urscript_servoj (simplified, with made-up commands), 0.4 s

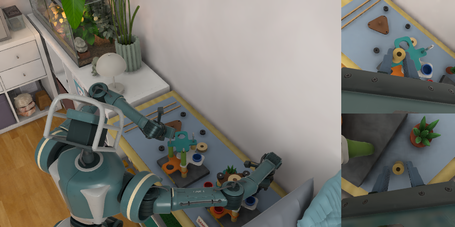R joints 79 54 -92 47 -75 86 -125, 507 -481 51, -11 23 -97, 90 43 0, 39. L joints 105 2 -95 104 -119 95 107, 464 -61 253, 71 7 -70, 10 -100 0, 23. Torso joints 321. Base. Camera -539 -740 1480, 61 41 -68, 53 -85 -3
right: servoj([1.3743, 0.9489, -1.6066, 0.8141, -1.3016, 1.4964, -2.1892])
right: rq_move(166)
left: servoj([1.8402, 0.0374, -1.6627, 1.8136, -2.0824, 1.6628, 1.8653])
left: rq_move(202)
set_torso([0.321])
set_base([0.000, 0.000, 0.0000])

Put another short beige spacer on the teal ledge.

right: servoj([1.3451, 0.9335, -1.6048, 0.7884, -1.2973, 1.4722, -2.2067])
left: servoj([1.8322, 0.0357, -1.6715, 1.8158, -2.0920, 1.6593, 1.8721])
left: rq_move(214)
set_base([0.000, 0.000, -0.0002])
